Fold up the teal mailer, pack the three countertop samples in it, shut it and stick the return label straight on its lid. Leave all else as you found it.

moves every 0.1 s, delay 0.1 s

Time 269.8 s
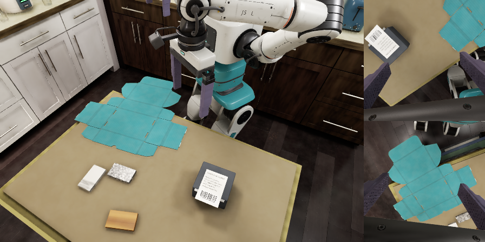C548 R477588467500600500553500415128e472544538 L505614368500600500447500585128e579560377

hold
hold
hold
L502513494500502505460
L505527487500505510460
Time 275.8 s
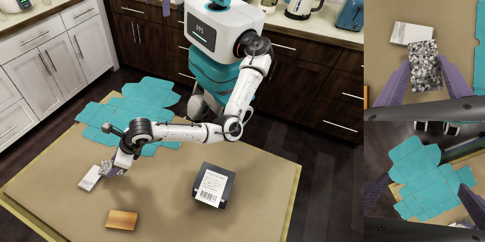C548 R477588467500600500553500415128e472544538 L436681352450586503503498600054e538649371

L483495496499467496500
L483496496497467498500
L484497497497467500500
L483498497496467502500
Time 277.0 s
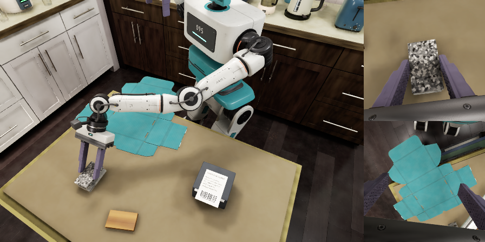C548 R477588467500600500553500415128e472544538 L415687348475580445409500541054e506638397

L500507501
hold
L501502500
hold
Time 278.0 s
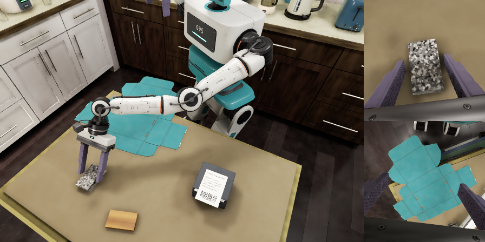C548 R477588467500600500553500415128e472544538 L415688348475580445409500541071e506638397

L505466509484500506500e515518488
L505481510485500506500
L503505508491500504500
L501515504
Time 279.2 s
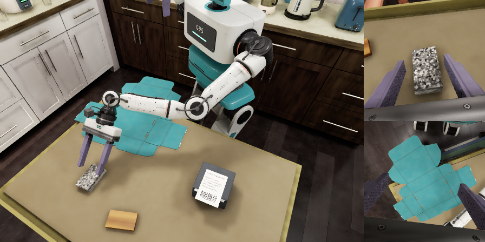C548 R477588467500600500553500415128e472544538 L416683350469564430409500541071e512647394

L498520497
L499519499500500501460
L500513500500500501460
L500507500500500500460
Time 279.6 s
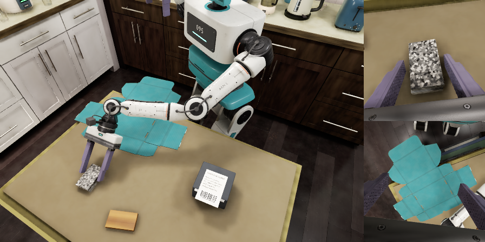C548 R477588467500600500553500415128e472544538 L416691348468564430409500541071e512649396

L500503500
L500501500
L500500500500500500460
L500500500500500500490
L500500500500500500490
L500500500500500500490
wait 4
L502488498
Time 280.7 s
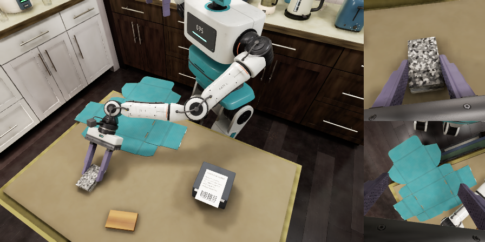C548 R477588467500600500553500415128e472544538 L416692348468564430409500541054e512650396

L505475494501502499500
L514469482504511497500e524497465
L525473472506522494500
L530481468507529493500
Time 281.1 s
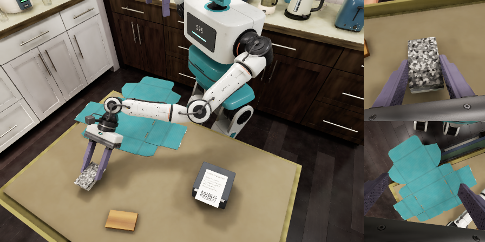C548 R477588467500600500553500415128e472545538 L420683343463569437414501552054e522649383

L528488470506531494500
L525492472504532497500
L524494474503533500500
L525496473502533503500
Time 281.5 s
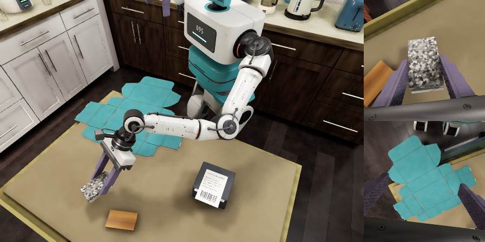C548 R477588467500600500553500415128e472545538 L431679332447576462443501582054e538648371

L526497472500532506500
L526498471498530508500e523489488
L526499471497527509500
L523505474497520509500
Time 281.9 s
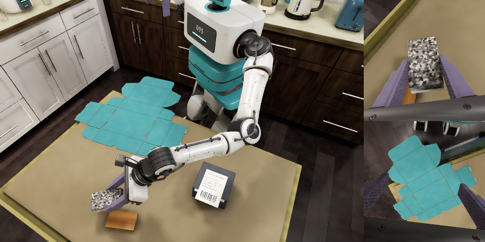C548 R477588467500600500553500415128e472544538 L444679318429571497493497600054e552643363

L517518481498513507500
L510523489498507504500
L504521496498503501517
L501515500
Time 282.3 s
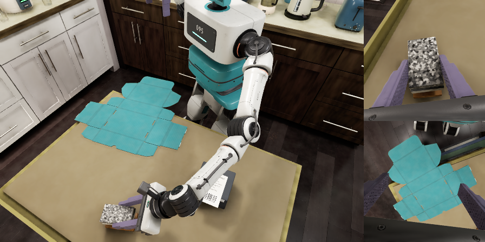C548 R477588467500600500553500415128e472544538 L450685311424564509511499599054e549642364

L500508500
hold
L500503500
hold
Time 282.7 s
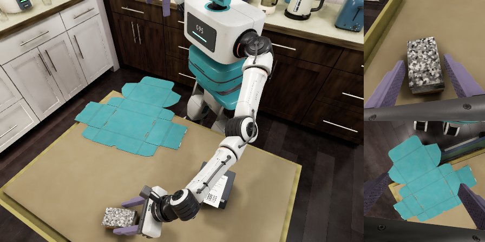C548 R477588467500600500553500415128e472544538 L450689311424564509512500599071e548643364

hold
hold
hold
R500510492499502499460 L500487502
R500522484497504498460 L498474506502499500500
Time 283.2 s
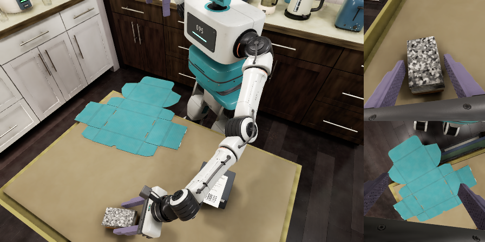C548 R477589466500600500552500415128e472544538 L450689311424564509512500599071e548643364

R499533476495507497460 L492469520507495498500
R499540470493509496460e480512494 L486471536514490495500
R499545467491511494460e478514494 L482480549521485493500
R499547465489514493460e481512496 L480490554527480492460
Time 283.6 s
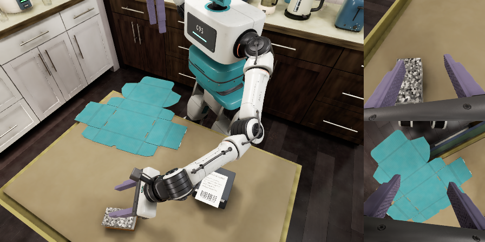C548 R477604455505600491542490410076e467547535 L446676322426567510500486599071e552643363

R499548464489515492460e483511496 L480496554529477491460
R500547464488516490460e484513494 L481498551530476490460
R499547464488516489474e483515493 L482500548530476489460
R498547464488516488500e482516490 L482499546529476489461
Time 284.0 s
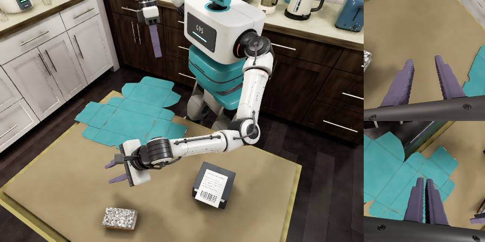C548 R477628438515595471515469406000e457555531 L437675348433572515459446574031e548647366

R499548465489516487500e482517486 L483499545528475488500
R499548465489516487500e482520482 L483500546528474487500
R499548464490515487500e482524477 L482500547527473487500
R499548464491513486500e482529473 L481500548526473487500
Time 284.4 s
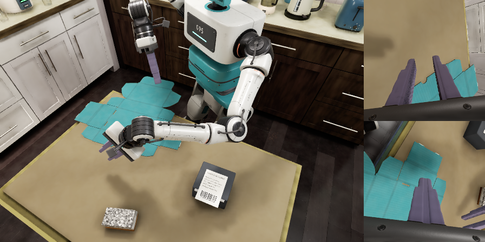C548 R477649422524585453486455412000e449563523 L429675368440577521427436525031e538648371

R498548464492512487500e482533471 L481501551525473486500e473500516
R498547466493511489500e483538471 L480502554523474486500e472499519
R499545471494508491500e486539473 L480504551519478488500
R499542476495506493500e489538477 L483508545515483491500
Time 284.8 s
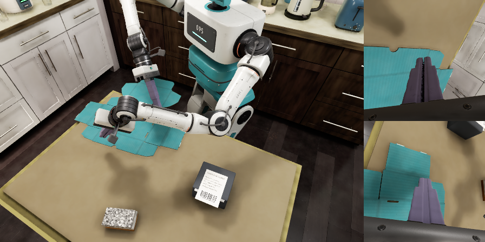C548 R477667409530576442466452419000e444575513 L421675388446580526416450480000e529648376

R498535484497504496500e493530484 L490515529508490495500
R499527493e497519489 L496519513503496498500
R499515498e499509495 L499513503
Re500502498
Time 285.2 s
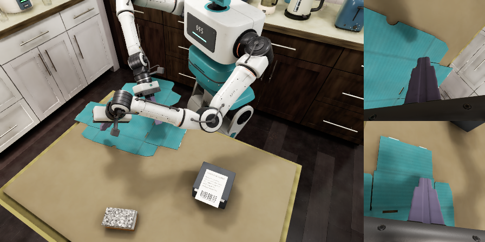C548 R476681404531572438460451422000e440589505 L417682399449581527416459464000e523650383

L500501500
hold
hold
hold
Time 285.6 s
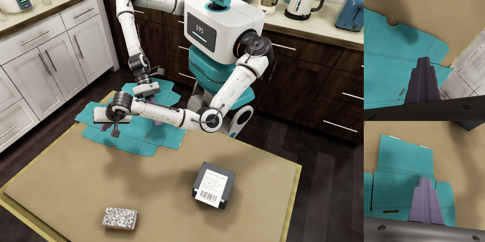C548 R476682404531572438460451423000e440589505 L417682399448581527416459464000e523651383

hold
Re495508505
Re492515507
R500500500e492516508
Re492518508
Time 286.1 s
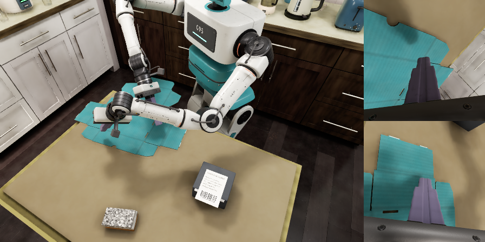C548 R476682404531572438460451423000e437594507 L417682399448581527416459465000e523651383

Re491522510
Re491527510
Re491532512
Re493534511
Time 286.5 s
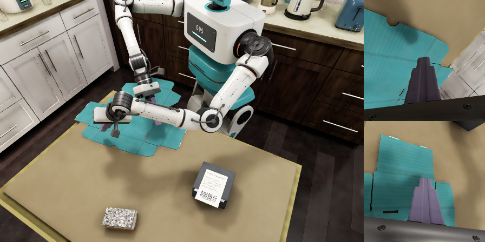C548 R476682404531572438460451423000e434602511 L417682399448581527416459465000e523651383

Re495535510
Re498538509
Re500540509
Re503539506
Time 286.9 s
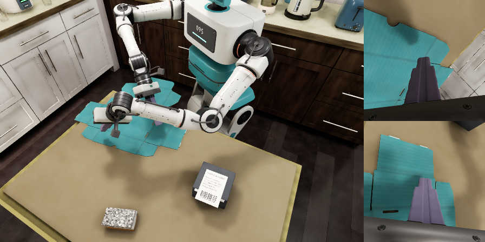C548 R476682404531572438460451422000e432617515 L417682399448581528416459465000e523651383

Re505539506
Re508539504
Re511540502
Re515541500
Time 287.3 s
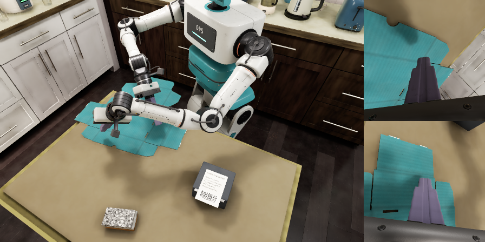C548 R476681404531572438460451423000e434635518 L417682399448581527416459465000e523651383

R500506499e513531500 L500505500
R500515499e508518501 L500514500
R500520499 L501521499
R501522499 L500523499
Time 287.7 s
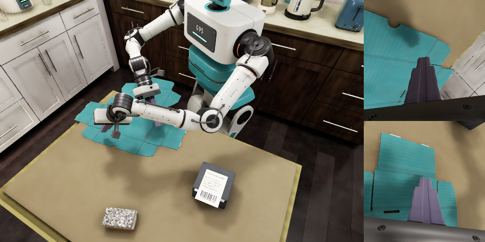C548 R476685404531572438460451423000e440648518 L417685399448581527416459465000e524652384

R501521499 L500522499
R500518499 L500518500
R502513502 L504512496
R505510505501502500500 L509510489500501500500
